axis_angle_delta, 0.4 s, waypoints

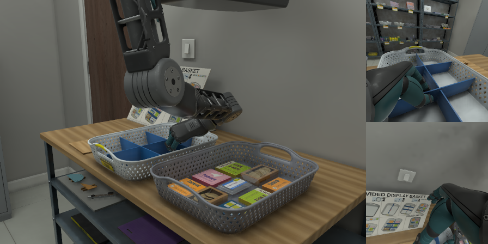R 542 -148 463, 9 2 -100, -54 -84 -7, 96, tips 15 -12 123, 21 106 124, 4 106 125, -13 107 122. L 219 -22 41, 62 -2 -78, -11 -99 -6, 0, tips 15 -37 125, 20 -51 126, 5 -50 124, -12 -48 121. Base. Camera -530 591 367, 73 -64 -25, -66 -75 0

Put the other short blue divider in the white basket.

right position: 0.0 0.0 0.0
left position: 0.0 0.0 -0.1; rotation: 0.96 0.23 -0.12 0.9; gripper: 0.3; thumb: 0.0 0.4 0.0; index: 0.0 -0.4 0.1; middle: 0.0 -0.4 0.0; ring: 0.0 -0.4 0.0
base: 0.1 0.0 0.0
